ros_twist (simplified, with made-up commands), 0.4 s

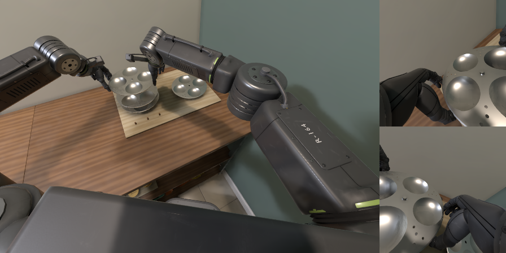R 590 225 135, -4 16 -99, 96 26 0, 59, tips 11 4 104, 17 76 105, 3 75 105, -10 76 102, -23 76 91. L 531 397 134, 7 -17 -98, -91 -42 0, 59, tips 10 -3 104, 19 -76 105, 5 -75 105, -8 -34 54, -18 -33 49. Base. Camera 124 12 501, 55 7 -83, 13 -99 0

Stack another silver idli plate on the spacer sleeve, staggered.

right_twist: {linear: {x: 0.001, y: 0.002, z: -0.062}, angular: {x: 0.00, y: 0.00, z: 0.00}}
right_gripper: {position: 0.063}
right_thumb: {thumb_x: -0.001, thumb_y: -0.006, thumb_z: 0.000}
right_index: {index_x: 0.000, index_y: 0.008, index_z: -0.001}
right_middle: {middle_x: 0.000, middle_y: 0.005, middle_z: 0.000}
right_ring: {ring_x: 0.000, ring_y: 0.004, ring_z: 0.000}
right_little: {little_x: 0.001, little_y: 0.003, little_z: -0.001}
left_twist: {linear: {x: 0.000, y: 0.000, z: -0.063}, angular: {x: 0.00, y: 0.00, z: 0.00}}
left_gripper: {position: 0.063}
left_thumb: {thumb_x: -0.002, thumb_y: 0.005, thumb_z: 0.000}
left_index: {index_x: 0.000, index_y: -0.009, index_z: -0.001}
left_middle: {middle_x: 0.000, middle_y: -0.005, middle_z: 0.000}
left_ring: {ring_x: 0.000, ring_y: 0.000, ring_z: 0.002}
left_little: {little_x: -0.001, little_y: 0.000, little_z: 0.002}
cmd_vel: {linear: {x: 0.000, y: 0.000}, angular: {z: 0.000}}
